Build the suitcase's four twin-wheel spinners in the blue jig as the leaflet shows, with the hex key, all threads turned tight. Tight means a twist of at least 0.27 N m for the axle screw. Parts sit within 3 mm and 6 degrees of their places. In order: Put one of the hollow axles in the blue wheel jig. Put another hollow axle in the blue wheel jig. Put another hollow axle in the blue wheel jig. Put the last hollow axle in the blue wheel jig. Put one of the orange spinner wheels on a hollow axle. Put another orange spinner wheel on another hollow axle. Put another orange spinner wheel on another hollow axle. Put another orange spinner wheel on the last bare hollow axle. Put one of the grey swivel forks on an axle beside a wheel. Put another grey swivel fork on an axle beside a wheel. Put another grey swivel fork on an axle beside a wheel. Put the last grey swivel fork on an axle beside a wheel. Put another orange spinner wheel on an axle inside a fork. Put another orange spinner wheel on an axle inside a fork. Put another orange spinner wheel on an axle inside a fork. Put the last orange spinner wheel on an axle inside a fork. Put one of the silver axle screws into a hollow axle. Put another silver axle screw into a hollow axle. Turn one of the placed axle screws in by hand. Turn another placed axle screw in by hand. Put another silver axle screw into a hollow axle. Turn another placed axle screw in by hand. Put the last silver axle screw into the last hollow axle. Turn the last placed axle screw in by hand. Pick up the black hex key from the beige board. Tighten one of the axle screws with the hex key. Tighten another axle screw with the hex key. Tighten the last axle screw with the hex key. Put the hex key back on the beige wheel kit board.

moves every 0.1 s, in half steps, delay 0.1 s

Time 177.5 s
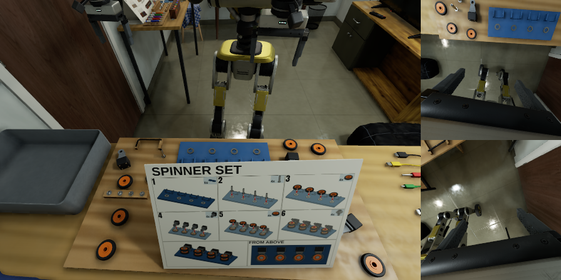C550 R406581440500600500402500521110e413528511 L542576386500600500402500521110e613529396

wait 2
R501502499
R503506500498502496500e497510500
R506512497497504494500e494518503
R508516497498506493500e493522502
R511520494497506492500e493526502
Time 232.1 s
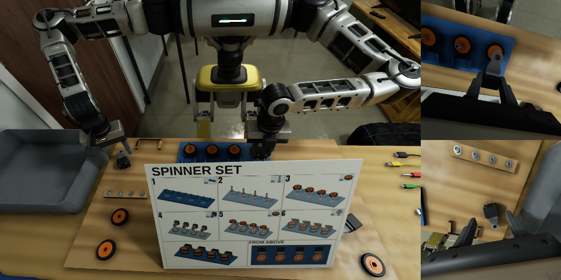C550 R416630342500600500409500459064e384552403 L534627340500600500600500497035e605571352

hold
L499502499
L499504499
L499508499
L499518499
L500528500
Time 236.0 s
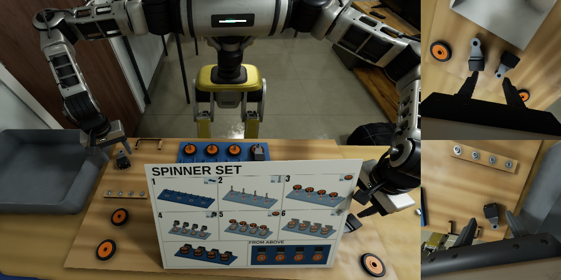C550 R417630342500600500409500459064e384552403 L590630298500600501469500595054e620567362

L500502470499482499500
hold
L498500496
hold
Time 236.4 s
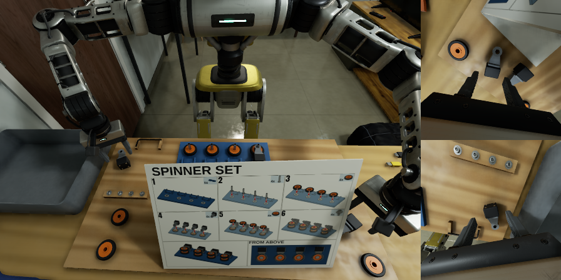C550 R417630342500600500409500459064e384552403 L590630290500600500454500589054e615568357

hold
hold
L499502501
L497506500
L494514500
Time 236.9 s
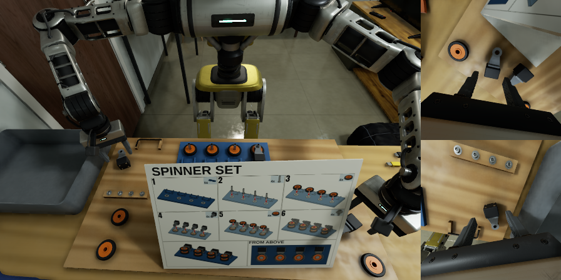C550 R417630342500600500409500459064e384552403 L590631290500600500454501589054e615568357

L493526502501502501500
L496536502
L497542500
L499532499
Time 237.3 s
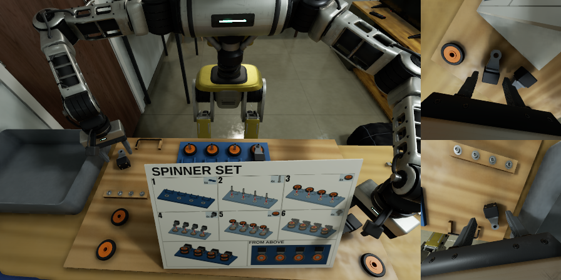C550 R417630342500600500409500459064e384552403 L589637290500600500455500589054e613570357

L500518500
L501506501
L500502500
hold
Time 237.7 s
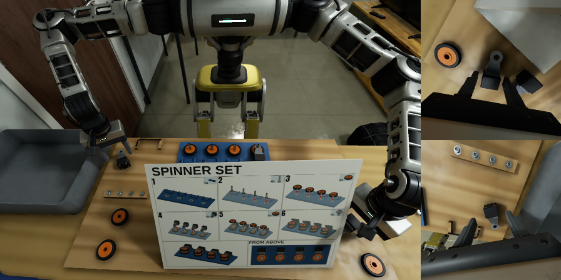C550 R417630342500600500409500459064e384552403 L589640290500600500455500589054e612572357

hold
L500500500500500500460
L500500500500500500460
L500500500500500500465
hold
L500498500
L500490500
